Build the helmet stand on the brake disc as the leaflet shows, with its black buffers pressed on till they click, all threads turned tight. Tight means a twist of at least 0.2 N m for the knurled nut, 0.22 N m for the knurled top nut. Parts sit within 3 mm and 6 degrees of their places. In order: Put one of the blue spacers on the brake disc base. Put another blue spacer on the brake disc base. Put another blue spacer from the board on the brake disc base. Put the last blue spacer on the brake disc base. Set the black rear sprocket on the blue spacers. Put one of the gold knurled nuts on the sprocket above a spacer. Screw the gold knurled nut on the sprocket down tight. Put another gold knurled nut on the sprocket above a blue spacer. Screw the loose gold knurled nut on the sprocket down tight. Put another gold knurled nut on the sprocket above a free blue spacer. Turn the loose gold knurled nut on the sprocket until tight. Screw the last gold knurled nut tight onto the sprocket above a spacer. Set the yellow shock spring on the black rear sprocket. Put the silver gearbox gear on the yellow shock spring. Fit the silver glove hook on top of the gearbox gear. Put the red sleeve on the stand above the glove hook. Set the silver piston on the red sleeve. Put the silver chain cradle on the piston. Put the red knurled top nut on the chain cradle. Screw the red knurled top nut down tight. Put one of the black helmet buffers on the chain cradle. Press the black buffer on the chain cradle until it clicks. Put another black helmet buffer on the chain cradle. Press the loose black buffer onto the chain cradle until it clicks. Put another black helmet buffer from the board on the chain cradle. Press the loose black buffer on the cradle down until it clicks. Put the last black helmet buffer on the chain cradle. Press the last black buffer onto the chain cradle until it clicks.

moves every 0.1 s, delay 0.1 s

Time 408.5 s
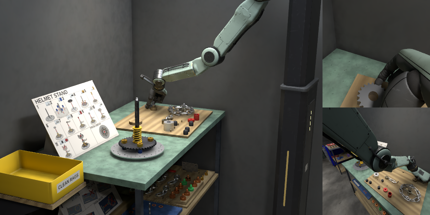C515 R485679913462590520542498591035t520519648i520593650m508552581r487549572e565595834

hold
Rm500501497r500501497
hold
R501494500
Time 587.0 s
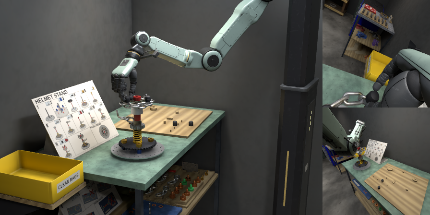C515 R463621728504600491437495422014t519533649i521579650m508553590r487548580e555591785

Rt500501500i500496500
Ri500496500
R500500500t500504499i500499500
Rt501508498i501496499m500500497r500500498
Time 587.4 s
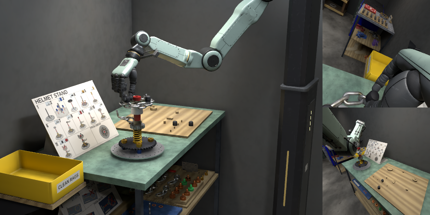C515 R463621729503600491437495422010t519535649i521575650m508553590r487548580e555591785

Rm500499496r500500496
Ri501496499
R500498500i500495499m500500496r500500496
R500497500t500507499m500500496r500500497
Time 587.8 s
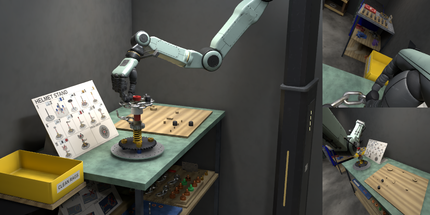C515 R463621729503600491437495422008t520537649i521575650m508552586r487548576e555591785

R500495500m500500496r500501497
R500494500
Rm500501498r500501498
hold
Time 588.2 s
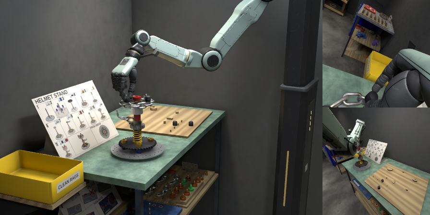C515 R463619729503600491437495422007t519537649i521574650m508552582r487549572e555590785

hold
Rt501507498i501495498m500500499
R501498501t501505499i501496499
R503487507t500502500i500499500
R507478516t500498500i500502500m500500501
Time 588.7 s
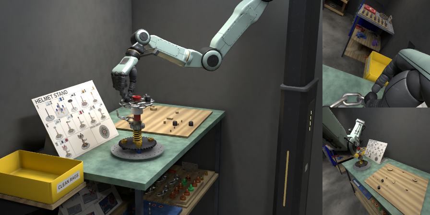C515 R464618729503600491437495422005t519539649i521574650m508553580r487550571e555590785

R514482532t499495500i499503500m500500502r500500501
R520492545499500500500t500493500i499506500m500501504r500499504
R523502550t500492500i499508500m499501504r500499506
R524510550i499506500m499501504r500499506
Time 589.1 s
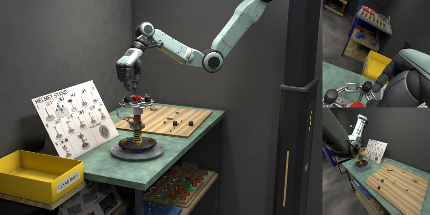C515 R469612741502600490437494423009t519536649i521576650m508553582r487549573e558594791

R524515548r500500504
R524517547500500498500m500500502
R525520546m500500502r500500501
R525523545r500500501
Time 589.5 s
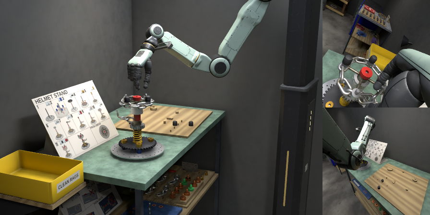C515 R479617762503599489437493423018t519530649i520582650m508554586r487549579e569602801

R524526544m500500502
R524528543m500499502
R524529542
R523530540501501500500
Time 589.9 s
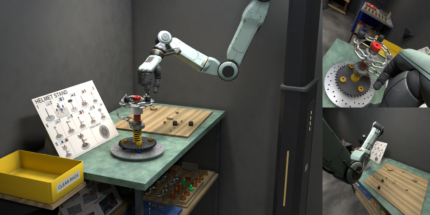C515 R490628782503599489437494423019t519530649i520582650m508553588r487549580e582608807

R522532539
R522533539m500500501
R522533538
R522533538
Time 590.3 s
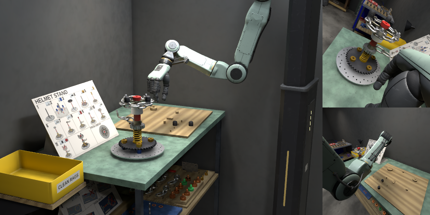C515 R500641799503599489436493423018t519530649i520582650m508553589r487549580e593611811

R522533537
R523533537
R522534537502500499500
R520535535
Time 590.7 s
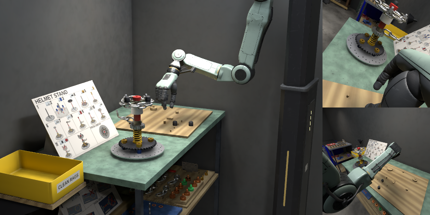C515 R510656816503599489436493423018t519530649i520582650m508553590r487549580e601612812

R515533526
R510528516
R505516508
hold
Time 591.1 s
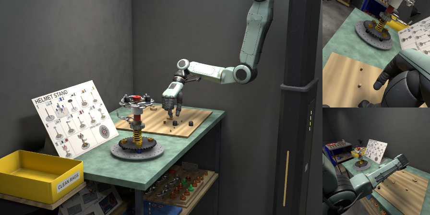C515 R517670827503599490436494423018t519530649i520582650m508553590r487549580e603613814

R500500500
hold
R500501500
R499508499
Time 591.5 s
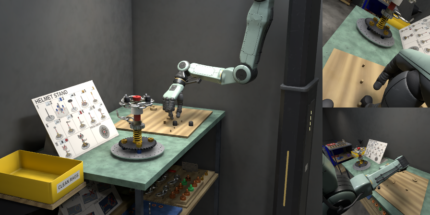C515 R517671828504600491436495423018t519530649i520582650m508553590r487549580e603613814

R499515499t500502500i500499500
R499517500t500505500i500496500
R500515500
R500509500t500505500i500495500
